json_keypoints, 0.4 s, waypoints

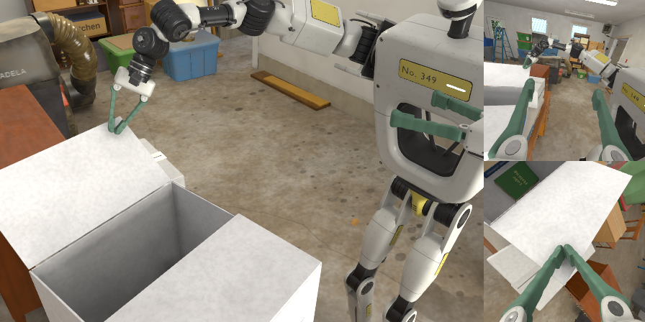R 813 -465 1315, 56 3 -83, 78 -35 52, 0. L 418 159 1512, 3 -100 -7, -100 -3 0, 124. Camera 1125 550 1885, -49 -67 -56, -81 59 0
{"right": {"points": [745.1, -469.0, 1413.8, 805.0, -461.9, 1309.5, 820.6, -468.9, 1319.9]}, "left": {"points": [414.1, 278.9, 1520.6, 346.1, 157.0, 1512.0, 490.0, 161.7, 1512.3]}}

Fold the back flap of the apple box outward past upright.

{"right": {"points": [747.8, -479.3, 1401.8, 807.6, -472.0, 1297.5, 823.0, -479.5, 1307.8]}, "left": {"points": [413.7, 279.4, 1520.8, 345.5, 157.5, 1512.2, 489.4, 162.0, 1512.7]}}
